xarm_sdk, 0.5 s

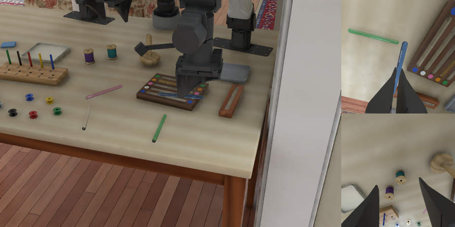R 261 -34 896, 8 5 -100, -4 100 5, 75. L 498 304 847, 3 2 -100, -96 -28 -3, 8. Camera 1263 689 1366, -73 -39 -56, -46 89 -2
right.set_servo_cartesian([261.4, -33.9, 896.5, 177.1, 4.8, -178.2])
right.set_gripper_position(850)
left.set_servo_cartesian([497.6, 304.5, 846.8, -178.2, 0.5, -73.8])
left.set_gripper_position(88)

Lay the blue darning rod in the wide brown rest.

right.set_servo_cartesian([261.2, -33.9, 896.4, 177.1, 4.8, -178.1])
left.set_servo_cartesian([458.8, 244.3, 829.1, -180.5, 0.4, -86.2])
left.set_gripper_position(0)
